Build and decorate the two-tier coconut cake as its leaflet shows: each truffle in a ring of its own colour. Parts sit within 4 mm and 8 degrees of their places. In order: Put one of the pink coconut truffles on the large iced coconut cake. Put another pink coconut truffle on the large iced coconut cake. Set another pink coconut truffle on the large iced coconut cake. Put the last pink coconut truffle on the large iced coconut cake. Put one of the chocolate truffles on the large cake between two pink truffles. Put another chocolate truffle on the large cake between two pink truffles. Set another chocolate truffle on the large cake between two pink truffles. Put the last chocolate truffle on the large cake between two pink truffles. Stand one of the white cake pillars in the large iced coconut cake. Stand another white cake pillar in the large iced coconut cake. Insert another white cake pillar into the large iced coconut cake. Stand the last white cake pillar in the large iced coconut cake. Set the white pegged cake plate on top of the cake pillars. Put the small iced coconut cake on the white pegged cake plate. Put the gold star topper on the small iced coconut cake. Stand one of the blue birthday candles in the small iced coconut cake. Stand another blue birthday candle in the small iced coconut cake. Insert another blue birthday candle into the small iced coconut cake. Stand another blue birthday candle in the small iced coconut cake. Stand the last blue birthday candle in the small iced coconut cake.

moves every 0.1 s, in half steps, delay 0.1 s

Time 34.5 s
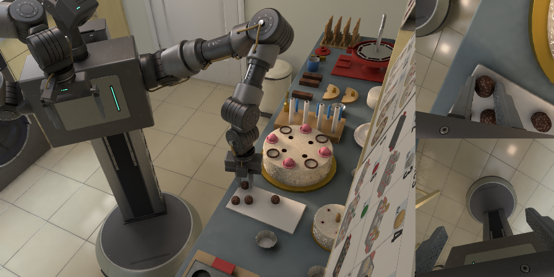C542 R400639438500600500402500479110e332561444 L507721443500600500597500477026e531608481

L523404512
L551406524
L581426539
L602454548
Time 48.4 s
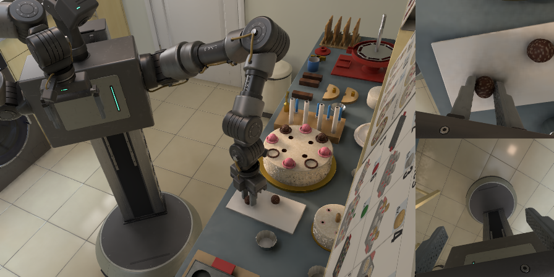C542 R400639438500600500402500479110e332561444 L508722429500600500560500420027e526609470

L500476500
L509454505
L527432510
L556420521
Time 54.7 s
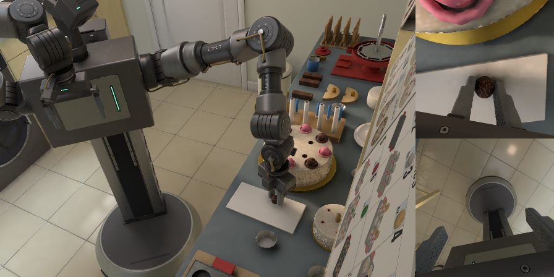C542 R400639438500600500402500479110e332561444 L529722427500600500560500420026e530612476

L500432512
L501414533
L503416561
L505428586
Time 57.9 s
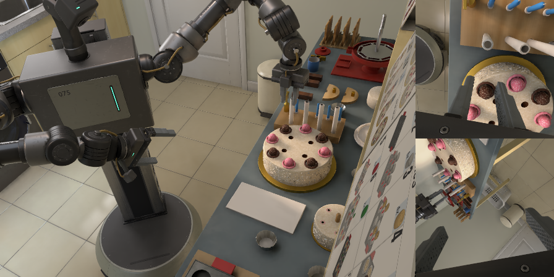C542 R452674444569550552443582497110e341624395 L551686504500600500584500446030e520597553

R584556505533494456500e546668505 L523510550500488500500
R584558507535496457500e561646522 L514512530
R582556504533496456500e570620535 L506510511
R580556506533496458500e581620551
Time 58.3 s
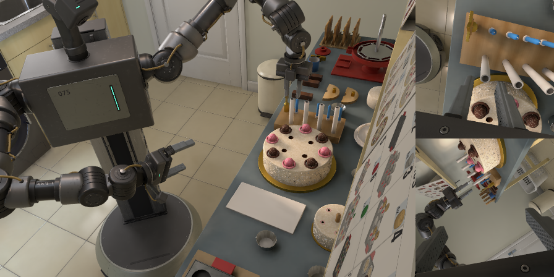C542 R468685445576517562467593515110e350654394 L556687513500600499588500452030e517597559

R570548505530496464500e574618560
R556540503525496469500e565606565
R540528502517498478500e550578554
R526518502512500486500e538552542
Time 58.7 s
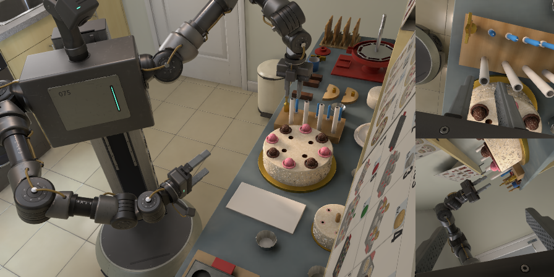C542 R480694445575488565488594531110e364676405 L556688514500600500588500452030e517598559

R512508502
hold
R500500498 L498500500500498500500
R500500498500500500500
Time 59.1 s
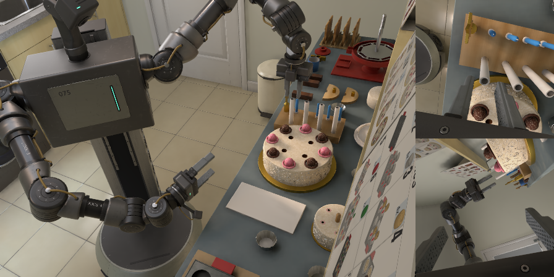C542 R483695446574482565492593535110e369682410 L556688514500600500588500452030e517598559

hold
hold
L500510500
L500522500
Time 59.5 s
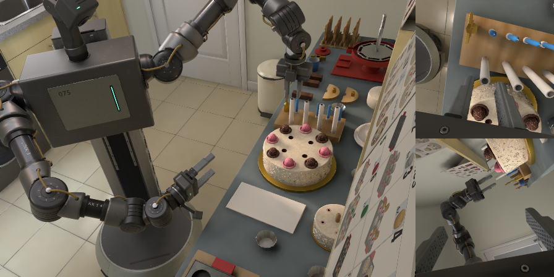C542 R483695446574482565492593535110e369682410 L556688514500600500588500453030e517598559

L500540500
L500548500
L500544500
L500530500
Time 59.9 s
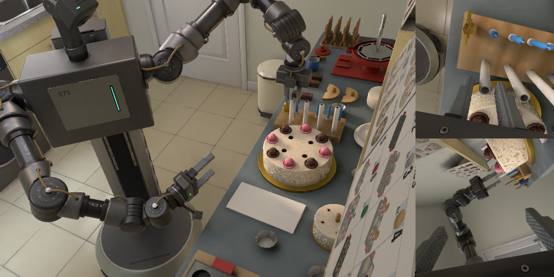C542 R483695446574482565492593535110e369682410 L556695514500600500588500453030e520601559

hold
hold
hold
L500500500500500500470
hold
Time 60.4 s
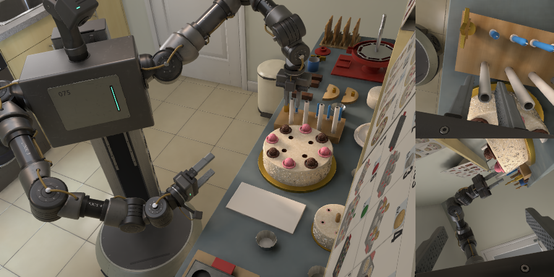C542 R483695446574482565492593535110e369682410 L556698514500600500588500453030e521603559

hold
hold
L500492500
L500480500
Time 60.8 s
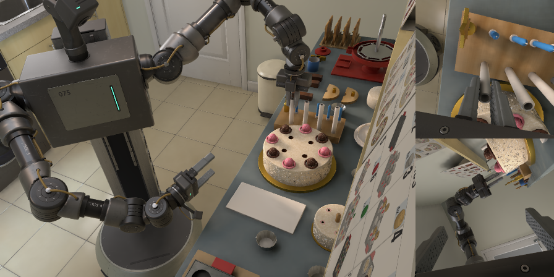C542 R483695446574482565492593535110e369682410 L556698514500600500588500453015e521603559

L498456500
L498428498
L499408482
L499404455
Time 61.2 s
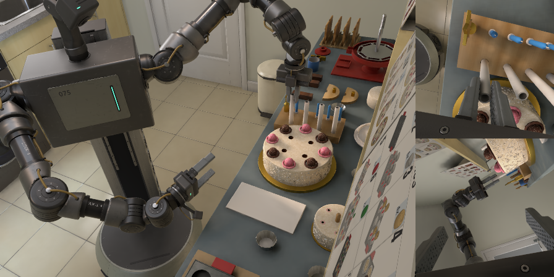C542 R483695446574482565492593535110e369682410 L556691513500600500588500453015e519599559

R498500500 L499418427
L501438403
L500462391
L499478385e526480407
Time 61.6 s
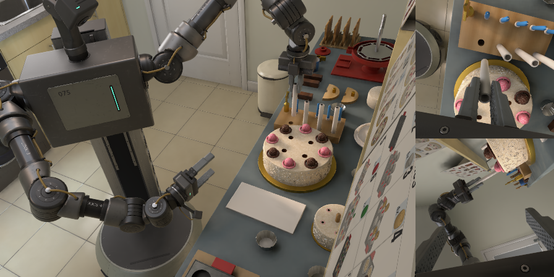C542 R483695446574482565492593535110e369682410 L556675502500600500588500453015e518591550

L500488383500500500500e523482402
L500494383e519486400
L500498383
L499500385
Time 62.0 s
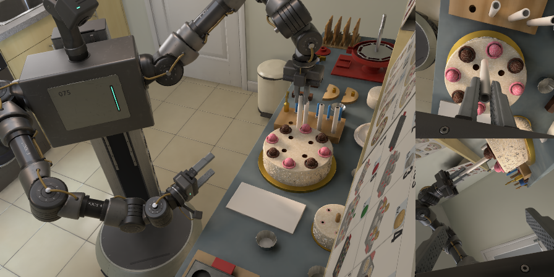C542 R483695446574482565492593535110e369682410 L556672480500600501588500453015e523588531

L500504395
L499512411
L501518439
L501520470
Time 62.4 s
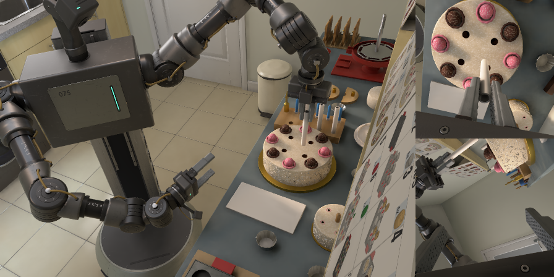C542 R483695446574482565492593535110e369682410 L556673460500600501588501453015e525588513

L501516492
hold
L500502502
L498500500
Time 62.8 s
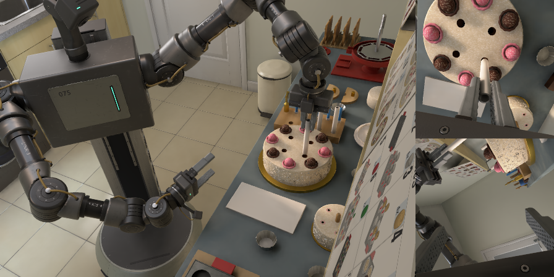C542 R483695446574482565492593535110e369682410 L556676456500600500588500453015e526590510

hold
L498502500
L500514500
L498530500
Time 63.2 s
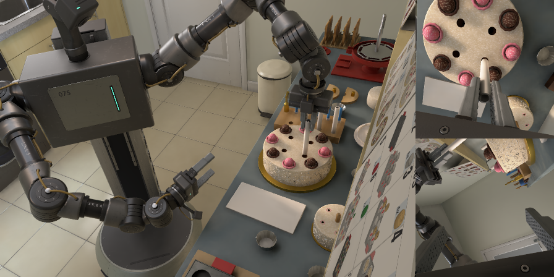C542 R483695446574482565492593535110e369682410 L556676456500600500588500453015e526590510

L498554500
L500570500
L500576500
L500570500
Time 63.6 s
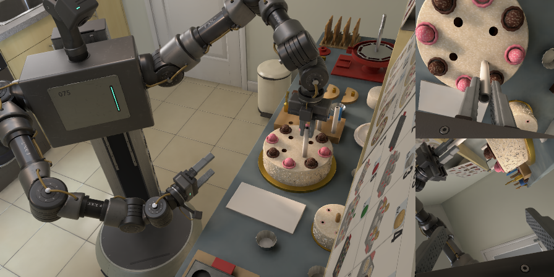C542 R483695446574482565492593535110e369682410 L556685456500600500588500453015e529595510

L500552500
L500534500
L498516500
hold
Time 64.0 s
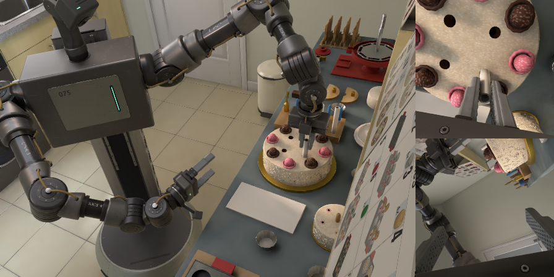C542 R483695446574482565492593535110e369682410 L556696456500600500588500453015e533601509

hold
L500500500
hold
L500500500500502500515
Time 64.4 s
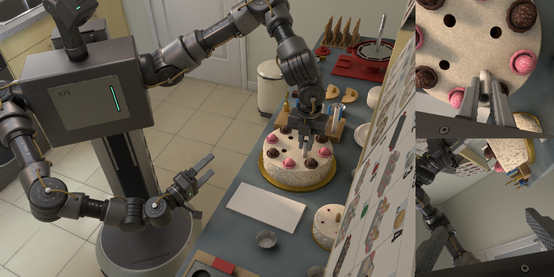C542 R483695446574482565492593535110e369682410 L556697456500600500588500453015e533601509

hold
hold
hold
L500492500
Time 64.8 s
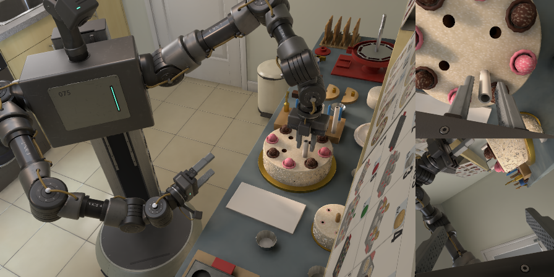C542 R483695446574482565492593535110e369682410 L556697456500600500588500452030e533601509

L500480500
L500456502
L499428506
L506422529
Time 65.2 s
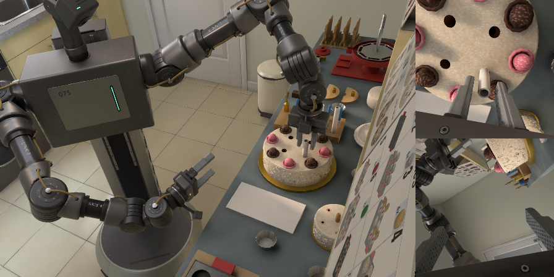C542 R483695446574482565492593535110e369682410 L556694456500600500588500452030e532599509

L514442567
L521472600
L527494617e490500594
L527504617e486500589
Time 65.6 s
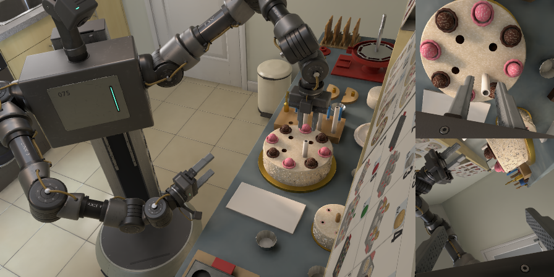C542 R482695445574482565492593535110e369682410 L558682466500600500588500452030e529594519

L525504615
L523504615
L523508615
L522512605
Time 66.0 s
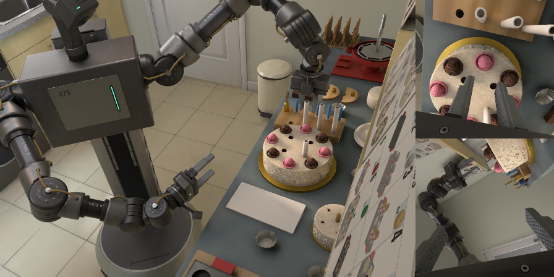C542 R483695446574482565492593535110e369682410 L563683488500600500588500452030e526595536

L519516588
L513518563
L506518537
L503514519
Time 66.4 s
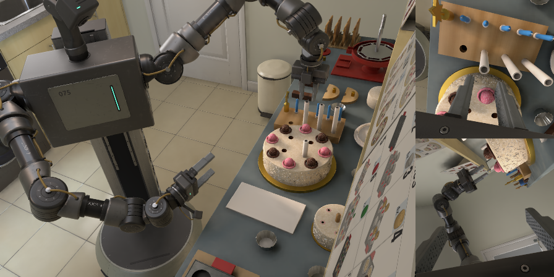C542 R483695446574482565492593535110e369682410 L567686505500600500588500452030e523596546

L501508506
hold
hold
hold
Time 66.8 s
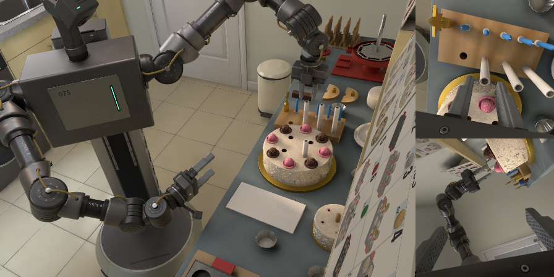C542 R483695446574482565492593535110e369682410 L567688508500600500588500452030e523596547

hold
L500510500
L500524500500498500500
L500542500
L500550500
